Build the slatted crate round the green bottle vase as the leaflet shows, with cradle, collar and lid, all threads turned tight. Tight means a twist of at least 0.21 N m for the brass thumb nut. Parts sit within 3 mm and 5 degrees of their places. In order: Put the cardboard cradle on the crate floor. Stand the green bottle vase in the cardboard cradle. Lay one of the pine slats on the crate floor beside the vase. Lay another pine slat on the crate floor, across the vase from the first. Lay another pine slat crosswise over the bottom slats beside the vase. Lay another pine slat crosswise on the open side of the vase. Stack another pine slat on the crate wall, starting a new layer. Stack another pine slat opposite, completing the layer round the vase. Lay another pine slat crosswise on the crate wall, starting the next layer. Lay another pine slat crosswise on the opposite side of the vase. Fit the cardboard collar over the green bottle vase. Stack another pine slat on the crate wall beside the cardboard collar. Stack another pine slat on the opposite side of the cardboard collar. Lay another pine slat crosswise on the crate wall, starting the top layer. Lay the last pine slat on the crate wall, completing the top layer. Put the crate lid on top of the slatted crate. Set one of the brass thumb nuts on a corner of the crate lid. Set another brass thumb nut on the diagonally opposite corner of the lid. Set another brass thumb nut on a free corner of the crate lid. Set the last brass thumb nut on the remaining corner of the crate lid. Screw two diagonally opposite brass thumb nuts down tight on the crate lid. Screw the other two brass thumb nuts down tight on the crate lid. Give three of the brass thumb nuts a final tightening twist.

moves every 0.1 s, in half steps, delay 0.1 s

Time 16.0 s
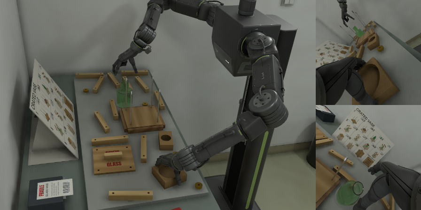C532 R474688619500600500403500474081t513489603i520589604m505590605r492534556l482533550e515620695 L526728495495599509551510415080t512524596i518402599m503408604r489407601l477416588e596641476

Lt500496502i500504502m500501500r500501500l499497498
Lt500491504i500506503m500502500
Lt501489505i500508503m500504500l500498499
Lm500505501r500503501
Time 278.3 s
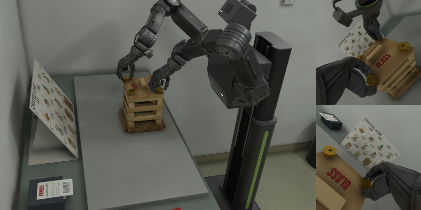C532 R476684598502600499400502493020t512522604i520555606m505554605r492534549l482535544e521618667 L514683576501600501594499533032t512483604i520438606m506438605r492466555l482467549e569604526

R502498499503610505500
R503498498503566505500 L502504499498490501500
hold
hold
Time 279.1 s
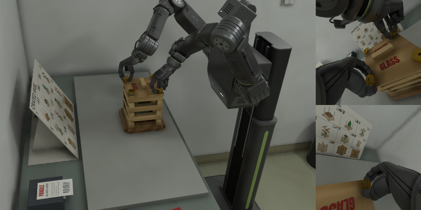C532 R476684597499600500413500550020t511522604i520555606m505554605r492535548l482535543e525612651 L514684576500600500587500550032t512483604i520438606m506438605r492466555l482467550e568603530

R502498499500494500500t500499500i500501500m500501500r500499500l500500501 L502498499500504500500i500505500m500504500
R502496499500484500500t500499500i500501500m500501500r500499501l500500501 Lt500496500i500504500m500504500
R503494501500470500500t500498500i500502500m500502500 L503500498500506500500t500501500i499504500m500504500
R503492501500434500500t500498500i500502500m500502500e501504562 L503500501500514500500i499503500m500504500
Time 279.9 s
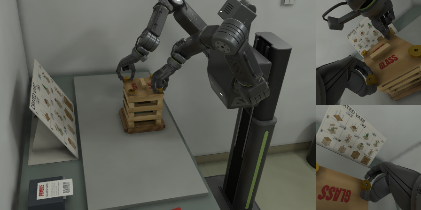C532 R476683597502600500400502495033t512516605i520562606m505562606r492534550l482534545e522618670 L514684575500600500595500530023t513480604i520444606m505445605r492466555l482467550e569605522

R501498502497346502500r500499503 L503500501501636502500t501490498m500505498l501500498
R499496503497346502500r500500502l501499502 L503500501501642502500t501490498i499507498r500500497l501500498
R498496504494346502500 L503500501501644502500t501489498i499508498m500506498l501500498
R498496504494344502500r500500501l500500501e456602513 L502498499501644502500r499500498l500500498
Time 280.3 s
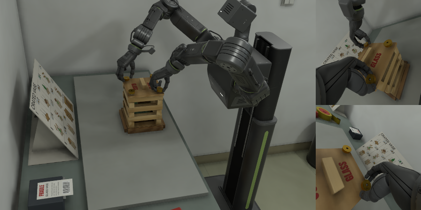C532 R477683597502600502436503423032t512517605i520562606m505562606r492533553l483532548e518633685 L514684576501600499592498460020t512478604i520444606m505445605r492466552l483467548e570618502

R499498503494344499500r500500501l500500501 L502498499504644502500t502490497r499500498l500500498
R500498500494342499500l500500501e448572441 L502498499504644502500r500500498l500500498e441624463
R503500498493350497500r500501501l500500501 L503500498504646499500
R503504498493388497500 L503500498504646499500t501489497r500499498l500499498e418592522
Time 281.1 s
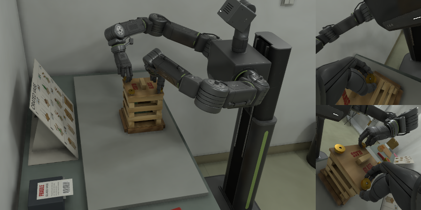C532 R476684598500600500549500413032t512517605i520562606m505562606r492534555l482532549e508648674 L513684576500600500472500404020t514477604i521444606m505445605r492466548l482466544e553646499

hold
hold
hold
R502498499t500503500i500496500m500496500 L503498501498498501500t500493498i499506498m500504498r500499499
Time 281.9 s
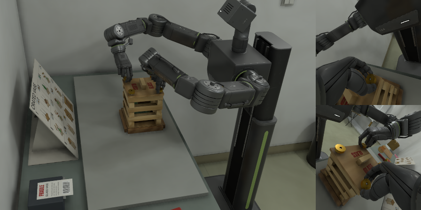C532 R476684597500600500549500413023t512521605i520557606m505556606r492534555l482532549e508648674 L514684576500600500470500405023t513479604i521443606m505444605r492465547l482465543e553646499

R503498501500530500500t501503499i499496499m500498499 L503492501498402501500t500502500i500497500m500498500
R503500501500566500500t501508498i499494498m500496498r500500499l500501499 L503494501500376500500t500504500i500495500m500495500r500500501l500500501e575432468
R503500501501604502500t502513496i499492497m500494496r500500497l501500498 L504494499501362502500t500503500i499496500r500502502
R504498502500634500500i499493498m500495497l501500498e547438562 L506494501503358501500i499498500r500501505l500501504
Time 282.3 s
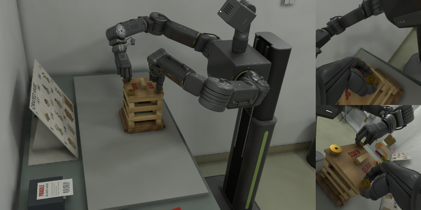C532 R476684597500600501530501405020t512522604i520555605m505554606r492534554l482533549e511645679 L513684575500600498520498402030t512482604i521439606m505440605r492465548l482465543e563636495

R504498502498648501500t503514496i499492498m500494498l501500498 L505494504504358502500l500501503
R504498502496652501500r500500498l500500498 L504496502502358503500i500501500r500500503l501501505
R506498501497652502500t503513497r500500498l500500498e546398483 L503498501502356503500r500500502e535368604
R504498499497654502500 L502498499501356504500l501501502
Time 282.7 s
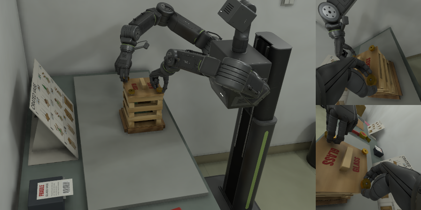C532 R476684598501600502454502411019t511523604i521555605m505554605r492533551l483533546e519631684 L514683576502600499582498443032t512483604i520438606m505438605r492466552l482467548e572617503

R504498499498654504500t504513497i498492498r500500498l500500498e516428428 L499496498501354504500r500500502l500500501e492416622
R503498501498656504500 L499498498499354506500l500500501
R502500499501656504500e504442378 L502500499498362504500l500500501
R502500499501656504500t506512497r499501498l500501499e511440354 L502504499498398504500r500500501
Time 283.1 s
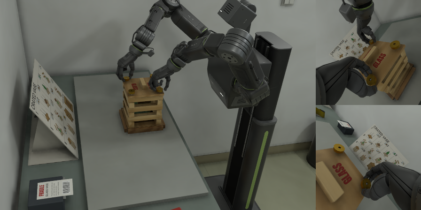C532 R476684598502600500404502473019t510523604i521555605m505555605r492533549l482533544e521620672 L514683576502600501599498516032t512483604i520439606m505438605r492467554l482467550e570605522

R503500498502650503500e527438338 L503506501497440502500
R503498498503612505500
R502498496e522474415
hold
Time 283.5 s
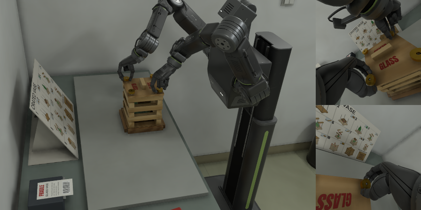C532 R476684598501600499410501543020t512522605i521555606m505554605r491534548l482534543e524612653 L514684576500600500587500549032t512483604i520439606m505438605r492467555l482467550e568603530

hold
hold
hold
hold
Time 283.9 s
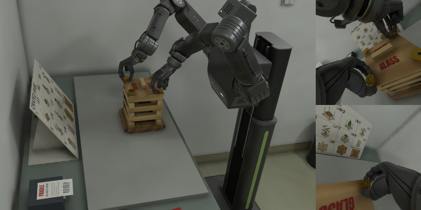C532 R476684598500600500413500550019t512522605i520555605m505553605r491534548l482534543e525612651 L514684576500600500587500549032t512483604i520439606m505438605r492467555l482467550e568603530

hold
L501500497
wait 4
R502500499t506514496r500501499l500501499
hold
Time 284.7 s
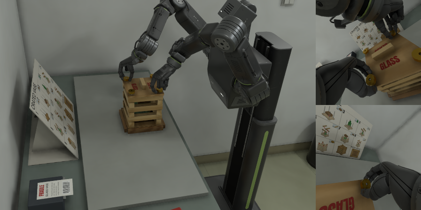C532 R476684598500600500413500550019t512522605i520555605m505553605r491534548l482534543e525612650 L514684576500600500587500549032t512483604i520439606m505438605r492467555l482467550e568603530

hold
hold
R501498497500498500500t503509498i499495499m500497499r500501500 Lt500496500i500506500m500504500
R501498497500494500500t500501500i500499500m500499500r500501500 L500500500501502502500t500495500m500505500
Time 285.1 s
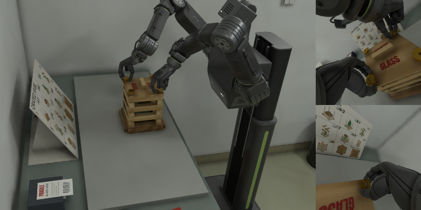C532 R476684598500600500413500550019t513522604i520555605m505553605r491535547l482535543e525612651 L514684576500600500587500549032t512483604i520439606m505438605r492467555l482467550e568603530

R501496497500484500500t500499500i500501500m500501500r500499500 Li500506499
R501494497500470500500t500499500i500502500m500502500r500499500 L502498499500506500500t500496500i500506499m500505500
R502492499500434500500t500498500i500502500m500502500 L503498501500514500500t500501500i500506500m501505500
R504492499499396498500i500503500m500503500e484530608 L503498501500528500500i499500500m501505500
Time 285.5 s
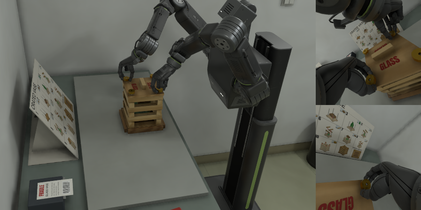C532 R476684598500600500409500541024t512520605i520557606m505555606r492535547l482535542e525612654 L513684576500600500588500548023t512480605i520445605m505444605r492467555l482467550e568603529

R504492499499366498500t501496500i500505500m500507500r500500502l500499502e479552638 L503500501500562500500t500496499i499501499m500501499
R504494502498352501500t501497500m500507499r500499505l500499504e476570642 L504500502500598500500t501490498i499503498m500502498r500499499l500500499
R504496502498346501500t500499500m500504500r500499504 L504500502500624500500t501488498i500506499r500500497l500500498
R501496502497346502500l501498503 L504500499500638500500m500504499
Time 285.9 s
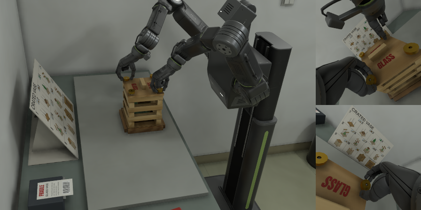C532 R476683597502600501403502474033t513516605i520561606m505562605r492534550l482534545e522620675 L513684576501600500599499515021t513479604i520446605m505445605r492466555l482467550e570608517

R500498500497346502500m500499500r500500502l501499503 L502500496501642502500t500489498i499506499m499506498l501500498
R497498502497346502500l500500503 L501500497501644502500t499489497m499507498r500500498l501500498
R497498502496346501500r500500502 L501498497504644502500r500500498
R498498501494344499500r500500502e449596479 L499500496504644502500i499507498r500500498l500500498
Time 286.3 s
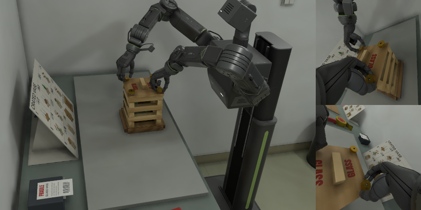C532 R476683597500600503453503412032t512517605i520562606m505562605r492534553l482533549e516636685 L514684576501600498582498443019t514478604i520446606m505445605r492467552l483467547e569623499

R500500500493342497500e449572443 L499500496506644501500i499506498r500500498l500500498
R502502499493350497500r500500502 L498500497504646499500e429610493
R503504498493388497500r500500501 L499500498504646499500t497489497r499499498l500500498
R504506495 L499498498504640499500
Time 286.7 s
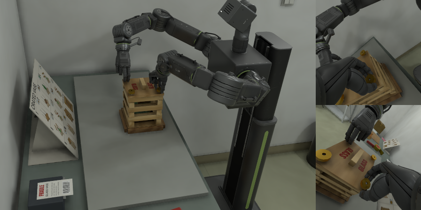C532 R476684598499600502531502405032t512517605i520562606m505562605r492534555l482533550e509646676 L514684576500600498520498402019t515478604i520446605m505445605r492467549l483467545e560640495

R503506498498470497500 L500498500506604498500e438546540
L501498502503562498500
Lt495489497r500499499l500499499
hold
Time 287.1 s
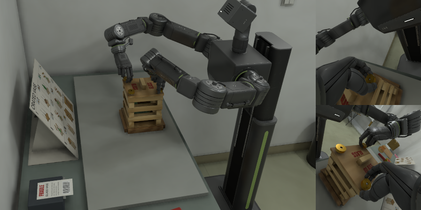C532 R476684597500600500550500413032t512517605i520562606m505562605r492534555l482533550e508647673 L514684575500600500468500405019t515478604i520446605m505445605r491466548l482467544e553646500

R503498501
hold
hold
hold
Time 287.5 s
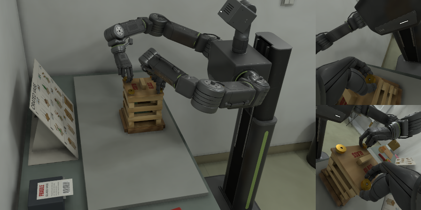C532 R476684597500600500550500413032t512517605i520562606m505562605r492534555l482533550e508647673 L514684575500600500466500406019t514478604i520446605m505445605r492465547l482466543e552646500

R501500502 Lt495489497r500499499l500499500
R499500503
hold
hold
hold
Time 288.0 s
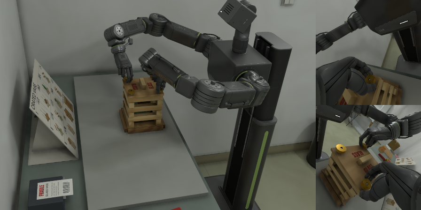C532 R476684598500600500550500413032t512517605i520562606m505562605r492534555l482533550e508648673 L514684575500600500466500406020t513478604i520446605m505445605r492464547l482465543e552646500

L501500502
hold
hold
hold
R503500501498502501500t500502500i500497500m500498500 L499498503500498500500t496491498i500505499m501505498
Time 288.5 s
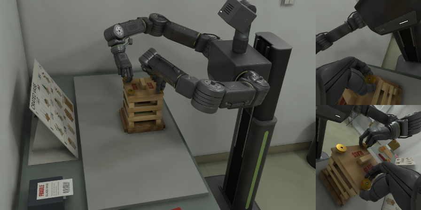C532 R476684598500600500550500413032t512517605i520562606m505562605r492534555l482533550e508648673 L514684575500600500466500406019t512478604i520446605m505445605r492464547l482465543e552646500

R503500501499504503500t500506500i500494500m500495500 L498498501500494500500t498496499i500502499m500502499
Ri500494500m500495500 L498496501500484500500t501500500i500499500m499500500
R501498502500506500500t500505500i500493500m500495500 L500494500500470500500t500501500m499499500
R501498502500514500500t500505500i499498500m500499500 L501492502500436500500t500502500i499498500m500499500e538474474
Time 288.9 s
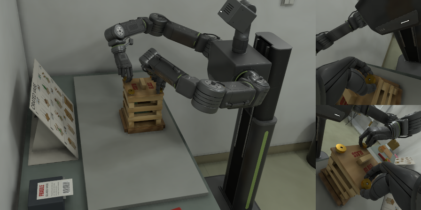C532 R476684597499600500549500413023t512522605i521557606m505558606r492534555l482533550e508647674 L514684575500600500470500405022t513479605i521445605m504444606r492464547l482465543e553645499

R501500502500530500500t500504499i499496499m500498499 L501492502500402500500t499502500i499498500m500498500e559454466
R501500502500566500500t501508498i498493498m500495498r500500498l501500499 L503492501500374500500t500504500i499496500m500496500e575430471
R501500502500604500500t501512496i498491497m500493497l501500498 L503494501502362499500t500503500i500495500m500496500r500502502l500501501e579408487
R501500502500634500500t502512496r500500497 L504494502503358501500i500496500m501497500r500502505l500502504
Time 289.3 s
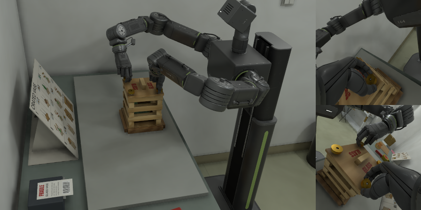C532 R476684598500600501530501405021t512523605i520557606m505556605r492534554l482533549e511645680 L513684575500600498520498402028t512482605i520441606m504440606r492464547l482465543e563636495

R504500502498648501500t503513496i499491497l500500498e555412542 L505496504504358502500r500501504l500501503
R504500502498652501500i499491498m500495499r500500498l500500498 L505496504502358503500r500500506
R504500502497654502500r500500498e548394482 L503498501502356503500l501500504
R504500502497654502500r500500498l501501498e530414455 L502498499501356502500e509402608
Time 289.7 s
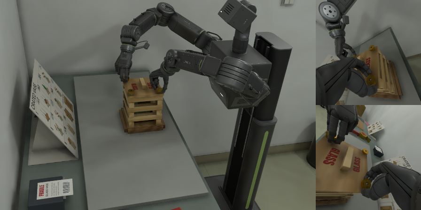C532 R476685598501600502454502411019t511524604i521556605m506556605r492533552l482533546e519631684 L514683576501600499582498443032t512483604i520438606m505438606r492466553l481466546e572616504

R501500502498654504500 L499498498501354504500l501501503
R500500500499656503500t506512497m499494498r500500498l500500498 L497498499498354504500r500500501
R500500500501656504500e506438375 L500500500498360504500
R500500500502658503500e510442352 L500502500498396504500
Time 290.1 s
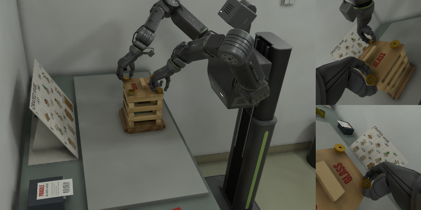C532 R476684598502600500404502473019t511524604i521556605m505556605r492533549l482534544e521620672 L514684575502600501599498516032t512483604i520438606m505438606r492466555l482467550e570605522

R500502500503650505500i498491498r500501499l500501499e526442339 L503506501e477490559
R502500499503612505500e527456370 Le483502524
Rm500498500
hold
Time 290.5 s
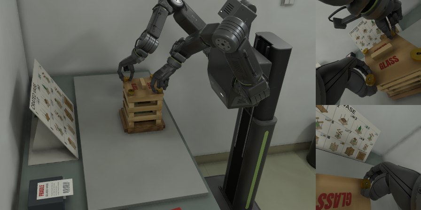C532 R476685598501600499410501543019t511523604i521555606m505554604r492534548l482534543e525612652 L514684575500600501587500549032t512483604i520438606m505438606r492466556l482467550e568603529

Rt506514496r499501499l500501499
hold
hold
R500500500502498499500t505511498i498493498 Lt500497500i500503500m500504500
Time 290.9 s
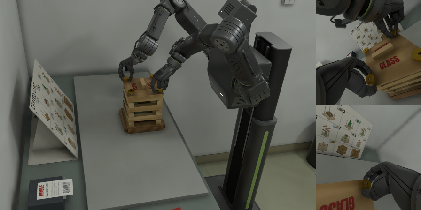C532 R476684598500600500413500550019t510523604i521555606m505554605r491535547l482535543e525612651 L514684575500600500587500550032t512483604i520438606m505438606r492466556l482467550e568603529

R500500500502494499500t502504500i499498500m500499500 L500498500498502501500t500495500i500506500m500506500
R500496500500486500500t500499500i500501500m500501500 Lt500495500m500506500
R503494501500472500500t500499500i500502500m500502500 L501498502500506500500t500495500i500506500m500506500
R503492501500434500500t500499500i500502500m500502500e500502560 L501500502500514500500t500496500i500506500m500501499
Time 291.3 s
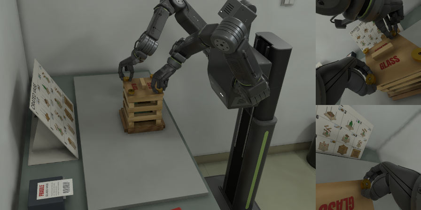C532 R476684598500600500411500546022t510521605i521556606m505555605r491535547l482535542e525612652 L514684575500600500587500549023t513479605i520443606m505443606r492466556l482467550e568603529

R503492501500396500500t500498500i500503500m500503500e486528607 L501500502500528500500t500497499i500502499m500502498
R503494501500366500500t501495500i500507500m500505500r500500501l500500501e469566645 L503500501500562500500t501492498i499503499m500505498r500500499l500500499
R504496502498352501500i500505500m500505500r501498503l500499502 L504500502500598500500t501488497i499504498m500506498r500500497l500500498
R501496502498346501500t502498500i499502500r500499505l501498505 L503500501500624500500t500491498m500505499
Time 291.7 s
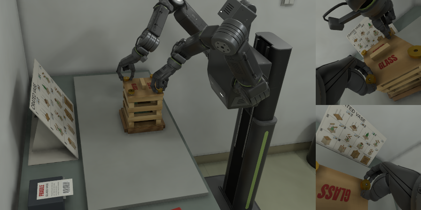C532 R476684597501600501400501495030t511517605i521561606m505559605r491535548l482535543e522618670 L514684576500600500595500531021t513478604i520445606m505444605r492466555l482467549e569606521

R501496502497346502500m501501500l500499503 L503500501500638500500l501500498e515578371
R499496503497346502500t501501500i499499499r500500502l500499504 L503498498501642502500t500490497m500506498r500500498l501500498
R498496504496346501500r500500502l500499503 L502498499501644502500t500489497i500505499m500507498r500500498
R498496504496344501500 L502498499502644503500t500489497r500500498l500500498
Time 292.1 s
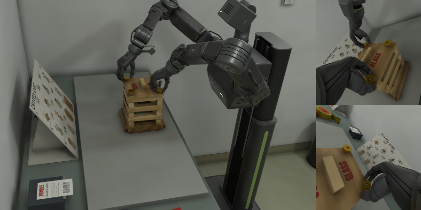C532 R477684597501600503436503423032t512517605i520561605m505562605r492534552l482533548e518634685 L514684576501600499592498460020t513477604i520445605m505444605r492466552l483467547e571619502

R498498501494344499500r500500502e449596479 L499498498504644502500r500500498l500500498
R501500502493344497500r500500502e449568443 L499500498504644502500r500500498
R503502501493350497500 L500500500503646501500
R503504498493388497500 L500500500503646501500r500499498l500499499e418592522
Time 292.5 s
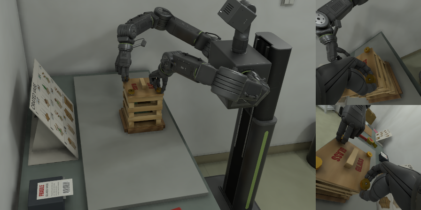C532 R476684598499600503512503401032t512517605i520561605m506562605r492534555l482533549e511645680 L514684575500600498539498408020t514478604i520446605m505445605r492466550l483467545e563638494

R503506498 L501498502504640499500
L501498502504604499500t497488497l500499499
R503502501499490498500 L504498502503562498500
Lr499499499l500499499
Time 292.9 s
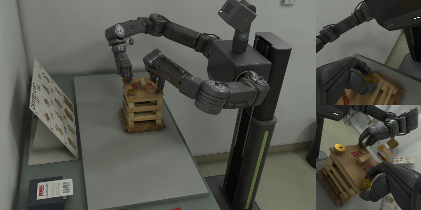C532 R476684598499600500549500413032t512517605i520561605m506562605r492534555l482533549e508648674 L513684575500600500473500404020t515478604i521445605m506445605r492465548l482466544e553647499

hold
R503500501
hold
Rt500504500i500498500m500497500 Lt498491498i499503499m500505498
